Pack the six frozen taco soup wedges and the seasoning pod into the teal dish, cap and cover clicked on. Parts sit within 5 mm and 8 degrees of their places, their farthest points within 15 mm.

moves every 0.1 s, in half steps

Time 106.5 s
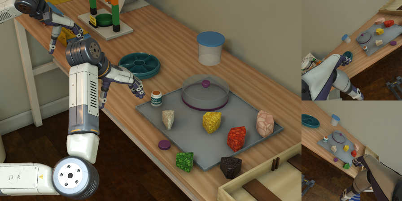C536 R475706531500600500582500557096t515488623i521606624m504606625r487607622l472604602e455706449 L425708610500600500418500443096t515512623i521394624m504394625r487393622l472396602e337697627

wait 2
Li501500500r500511501l500502501
Li502500500m501500500r500542494l502524507
Li502500500m502500500r502563467l506554496
Lr503550448l507561468
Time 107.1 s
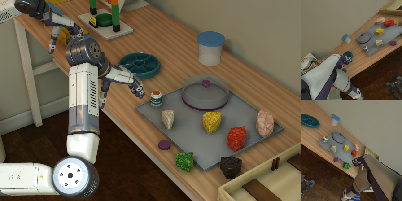C536 R475706531500600500582500557096t515488623i521606624m504606625r487607622l472604602e455706449 L425708610500600500418500443096t515512623i523395624m505394625r488438613l474424609e337697627

Ll505538455
Ll501511465
Ll500500486
Lr500500495l501500495
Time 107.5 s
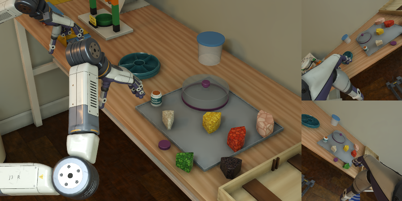C536 R475706531500600500582500557096t515488623i521606624m504606625r487607622l472604602e455706449 L425708610500600500418500443096t515512623i523394624m506394625r490460571l478462563e337697627

Ll501499497 B503500497
Ll500499497 B509500490
Ll500499499 B519500479
B530500468
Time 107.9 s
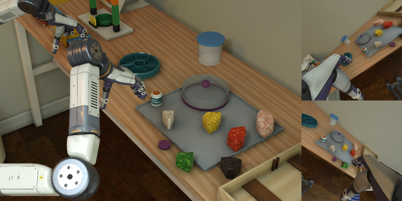C536 R478706529500600500584500555096t515488623i521606624m504606625r487607622l472604602e456706447 L430707609500600500416500445096t515512623i523394624m506394625r490460566l479461560e344697629

B540501457
B549503449
B557505440
B562507435
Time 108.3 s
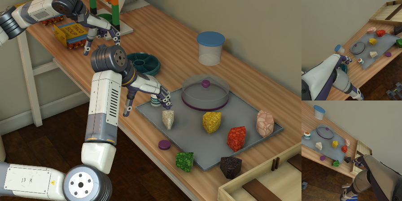C536 R498706518500600500590500543096t515488623i521606624m504606625r487607622l472604602e464706440 L461707605500600500410500457096t515512623i523394624m506394625r490460566l479461560e378697636

B567511430
B569515428
B571519424
B568523425
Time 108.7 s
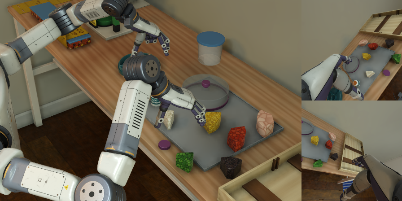C536 R521706502500600500597500523096t515488623i521606624m504606625r487607622l472604602e471706433 L503707594500600500403500477096t515512623i523394624m506394625r490460566l479461560e428697642

B564526428
B559526433
B554527437
B547527443
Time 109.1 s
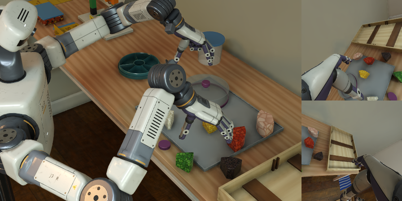C536 R536707488500600500600500504096t515488623i521606624m504606625r487607622l472604602e474706430 L537708582500600500400500496096t515512623i523394624m506394625r490460566l479461560e472697643

B538525451
B530521461
B521515472
B513510482
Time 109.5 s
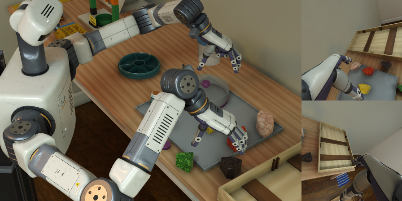C536 R543707480500600500600500492096t515488623i521606624m504606625r487607622l472604602e474706429 L554708573499600500400499508096t515512623i523394624m506394625r490460566l479461560e497697642

hold
hold
hold
hold
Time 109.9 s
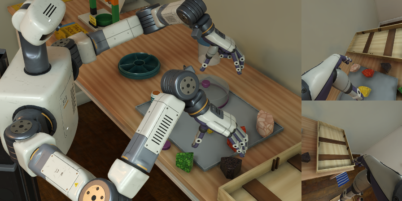C536 R542706479500600500600500491096t515488623i521606624m504606625r487607622l472604602e474706429 L555707572500600500400500509096t515512623i523394624m506394625r490460566l479461560e499697641

hold
hold
hold
hold
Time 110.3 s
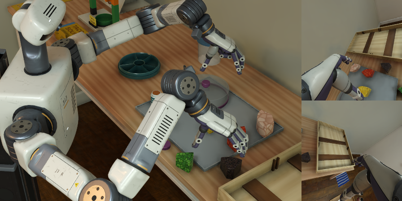C536 R543707479500600500600500491096t515488623i521606624m504606625r487607622l472604602e474706429 L555708572500600500400500509096t515512623i523394624m506394625r490460566l479461560e499697641

R496500498 L500500500t500499500i501501500m500501500
R487500492 L510502500500506500500t500488501i501515501m500512500
R473500483 L524506500500512500500i500515501
R450500467e450490457 L543520499500522500500t500487501m500512500
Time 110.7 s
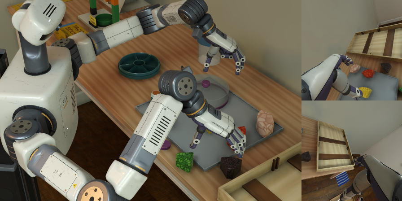C536 R541707478500600500600500491096t515488623i521606624m504606625r487607622l472604602e472706428 L556708572500600500401500511088t515505624i524404626m506401625r490460566l479461560e499698641

R427500453e429492442 L556538497500530500500t500496500m500505500
R409500442 L561568496500534500500t500498500i500501500m500501500
R403500439 L555590498499530498500t500491500i500505500m500504500r500499499l500500499
R401500438 L546612499499524498500t500499500i500501500m501500500r500499500
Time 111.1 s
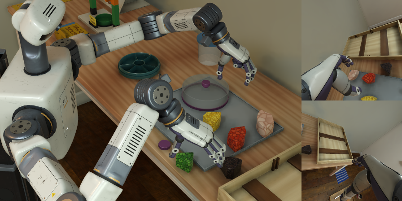C536 R525707468500600500600500491096t515488623i521606624m504606625r487607622l472604602e458706417 L568719571500600500405499532071t515496624i524411625m506408625r490460566l479461560e501705640

R403498439 L536618502499518498500t500491500i500504500m500505500r500500499l500500499
R410498446 L524620500500514500500t500503500i500498500m500501500r500500501l500500501e495554511
R422500453 L517620500500510500500i500498500l500500501
R446500465 L512620499m500499500
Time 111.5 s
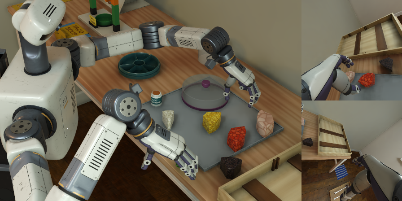C536 R510706459501600500600499490096t515488623i521606624m504606625r487607622l472604602e440707409 L573738571500600500409500541066t515493625i524412625m506411625r490460566l479461560e500716642

R464500477 L510622500500504500500m500499500
R483502490 L506612501
L504596502
L501570502
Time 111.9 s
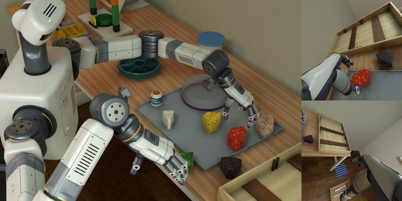C536 R503707455500600500600500491096t515488623i521606624m504606625r487607622l472604602e435708408 L574762571499600500410499543070t515496625i524411625m506411625r490460567l479461560e499726643

L500548500
L500522500
L500510500
hold
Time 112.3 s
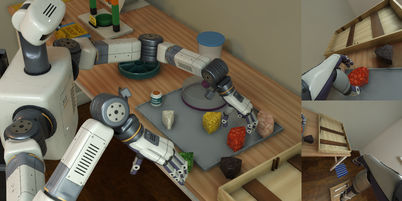C536 R503707455500600500600500491096t515488623i521606624m504606625r487607622l472604602e435708408 L574768571500600500410500543070t515496625i524411625m506411625r490460567l479461560e498729643

hold
L502514499
L503530500
L501544502e495510503
L502544503e495510503
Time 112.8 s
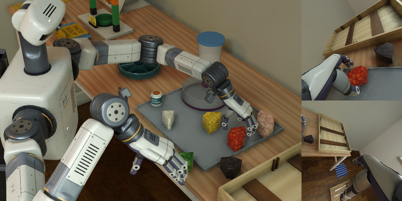C536 R503707455500600500600500491096t515488623i521606624m504606625r487607622l472604602e435708408 L575772571500600500410500543070t515496625i524411625m506410625r490460567l479461560e498731643

L501534502e495508503
L500522500499502498500e497512500
L499510498
hold
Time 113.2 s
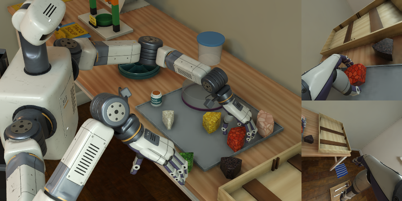C536 R503707455500600500600500491096t515488623i521606624m504606625r487607622l472604602e435708408 L575777572500600500410500544070t515496625i524411625m506410625r490460567l479461560e497732644

hold
hold
Lt500496500i500505500m500505500
hold
Lt500496500i500505500m500505500
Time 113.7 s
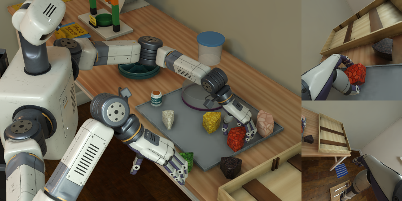C536 R503707455500600500600500491096t515488623i521606624m504606625r487607622l472604602e435708408 L575777572500600500410501544063t515493625i524415625m506415625r490460567l479461560e497732644

Lt500496500i500505500m500505500
Lt500496500i500505500m500505500
Lt500496500i500505500m500505500
Lt500496500i500505500m500505500
Lt500501500i501500500m500501500
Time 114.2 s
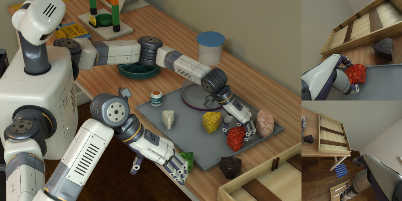C536 R503707455500600500600500491096t515488623i521606624m504606625r487607622l472604602e435708408 L575777572500600500410500544055t515490625i524420625m506420626r490460567l479461560e497732644

Lt500491499i500503499m500503499r500500498l500500499
Lt501482498i499507499m500507498r500500497l501500497
Lt501475496i499511498m500511497
Lt501477497i499511499r500500497l501500497
L501490502t501476496i499513498m500513497r500500497l501500497
L501474502
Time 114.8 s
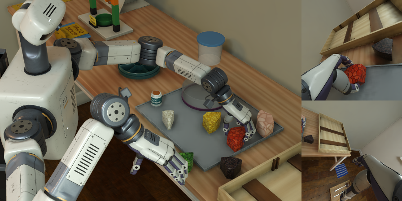C536 R503707455500600500600500491096t515488623i521606624m504606625r487607622l472604602e435708408 L575777572500600500410500544051t515487624i524422625m506421625r491460562l480461555e497732644

L494448512500498500500r500500497l500500498
L483424527500494500500
L470416554500492500500r499500497l500500498
R497498500 L454428577500490500500
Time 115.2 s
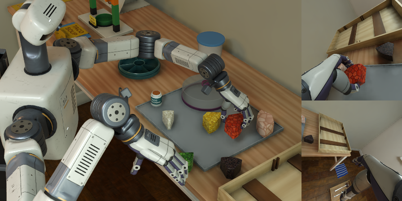C536 R504707455500600500600500491096t515488623i521606624m504606625r487607622l472604602e435708408 L571764578500600500409500541051t515488624i524422625m506421625r490460559l479461553e495728648

L444450594500486500500
L438470603500484500500t502476496r500499498l500499499
L440484605501484502500e423480582
L439492607501486502500
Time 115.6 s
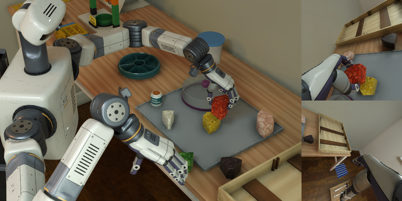C536 R503707455500600500600500491096t515488623i521606624m504606625r487607622l472604602e435708408 L560759597501600500405501531051t515488624i524422625m506421625r490459557l479460552e483724663

L438496606501486502500r500498499l500499499
L438498606500486500500
R500500500 L436498607500484500500
L436498607500484500500
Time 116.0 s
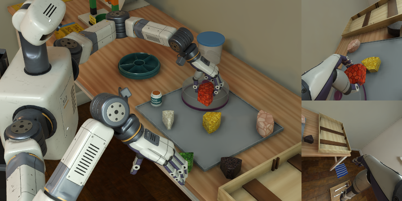C536 R503707455500600500600500491096t515488623i521606624m504606625r487607622l472604602e435708408 L549759617501600500402501522051t515488624i524422625m506421625r490458556l478459551e466721677

L436498607501484502500
L438500606500486503500
L440500605500484500500
L438498606500484500500
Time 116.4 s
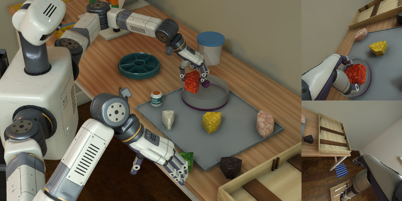C536 R504707455500600500600500491096t515488623i521606624m504606625r487607622l472604602e435708408 L538759637501600500401501512051t515488624i524422625m506421625r490458556l478459551e446715685

L436498607500484500500
L438498606501486502500
L437500609501484502500
L438498606500484500500e409468496
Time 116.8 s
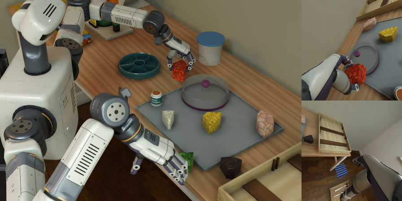C536 R503707455500600500600500491096t515488623i521606624m504606625r487607622l472604602e435708408 L528759655500600500400500504051t515488624i524422625m506421625r490458556l478459551e427708687

L438498606500484500500e411472492
L438498606500486500500e416476489
L438500606501486502500e426478486
L438500606500484500500
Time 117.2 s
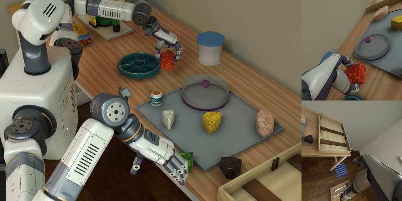C536 R503707455500600500600500491096t515488623i521606624m504606625r487607622l472604602e435708408 L516759675500600500400500494051t515488624i524422625m506421625r490458556l478459551e410703685

L440500605500484500500
L438502606500484500500
L440508599500486500500
L446512590500486500500
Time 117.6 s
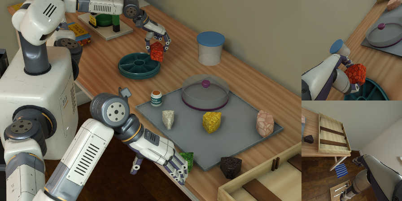C536 R503707455500600500600500491096t515488623i521606624m504606625r487607622l472604602e435708408 L504760696500600500402500483051t515488624i524422625m506421625r490458556l478459551e400700682

L458518572501490502500
L473520549501492502500
L487518524
L494510509
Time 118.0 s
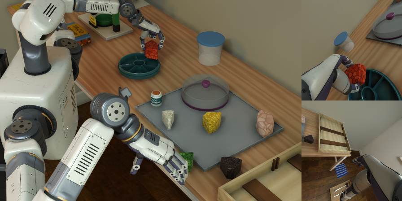C536 R503707455500600500600500491096t515488623i521606624m504606625r487607622l472604602e435708408 L499764705500600500402500478051t515488624i524422625m506421625r490458556l478459551e397700681

hold
hold
hold
L503516500502502499500
L504536502502504499500
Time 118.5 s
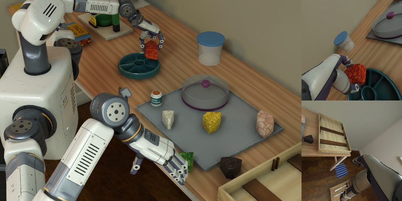C536 R503707455500600500600500491096t515488623i521606624m504606625r487607622l472604602e435708408 L499764705500600500402500478051t515488624i524422625m506421625r490458556l478459551e397700681

L504548502500504500500
L501546502
L500540500
L499536498
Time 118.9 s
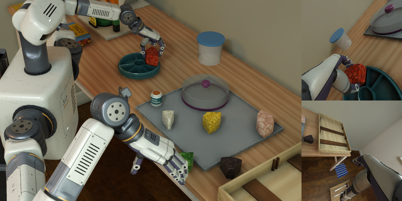C536 R504707455500600500600500491096t515488623i521606624m504606625r487607622l472604602e435708408 L499772706500600500402500480051t515488624i524422625m506421625r490458556l478459551e399701682

L499528498
L500520500
L500508500
Le501508502
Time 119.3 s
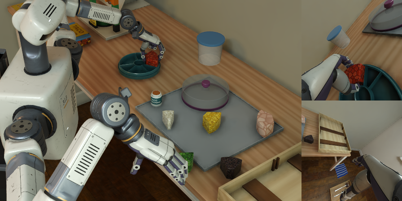C536 R504707455500600500600500491096t515488623i521606624m504606625r487607622l472604602e435708408 L499778706500600500402500480051t516488624i524422625m506421625r490458556l478459551e401701683

hold
hold
hold
L500500500t500487499i500506500m500506499
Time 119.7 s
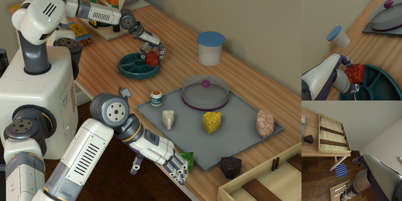C536 R503707455500600500600500491096t515488623i521606624m504606625r487607622l472604602e434708408 L499778706500600500402500480051t516488624i524422625m506421625r490458556l478459551e400702683

Lt499500500i500501500m500501500
Lt500502500i500498500m500498500
Lt500504500i500496500m500496500
Lt500509500i500489500m500489500r500501502l500501501
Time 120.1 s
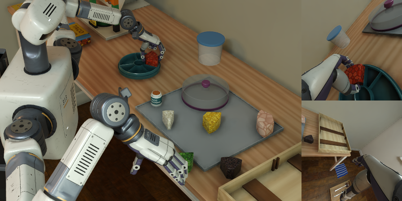C536 R503707455500600500600500491096t515488623i521606624m504606625r487607622l472604602e434708408 L499778706500600500402500480056t515491625i524420625m506419625r490458556l478459551e400702683

Lr500503503l501502503
Lt500504500m500494500r500501506l501501505
Lr500501504
L500492500t500498500i499500500r500500503l500500502
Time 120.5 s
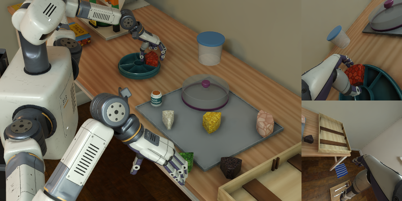C536 R503707455500600500600500491096t515488623i521606624m504606625r487607622l472604602e434708408 L499778706500600500402500480072t515498625i524410625m506410625r490460562l479460556e400702683

L500474500r500500502l500500502
L509452491r500500502
L521430475r500500502l500500502
L541428454499502498500r500500502l500500502
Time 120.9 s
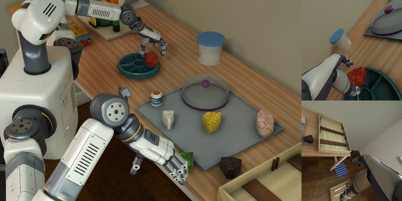C536 R503707455500600500600500491096t515488623i521606624m504606625r487607622l472604602e434708408 L501770704500600500402500480071t515496625i523410625m506410625r490460564l478461558e399701683

L561442434499504498500r500500502
L577464418499506498500
L584480411499506498500
L584490411497506500500
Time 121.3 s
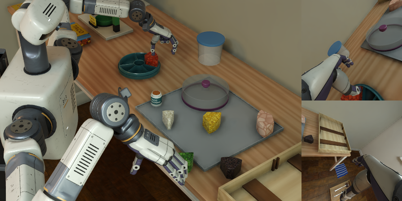C536 R503707455500600500600500491096t515488623i521606624m504606625r487607622l472604602e434708408 L513762690501600499401501483071t515496625i523410625m506410625r490460566l478461559e407701685

L582496412497506500500
L584498411499506498500
L585500410499506498500
L584500411499506498500
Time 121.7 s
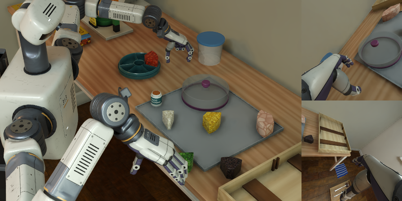C536 R503707455500600500600500491096t515488623i521606624m504606625r487607622l472604602e434708408 L529761673502600498401501487071t515496625i523410625m506410625r490460566l478461559e423706687

L584500411499506498500
L584500411499506498500
L584500411499506498500
L584500408499506498500
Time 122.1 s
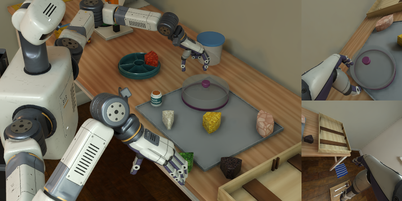C536 R503707455500600500600500491096t515488623i521606624m504606625r487607622l472604602e434708408 L544761656502600497400502491071t515496625i523410625m506410625r490460566l478461559e441714686

L584498408499506498500
L584500411499506498500e602530464
L582500412e602522457
L584500411499504498500
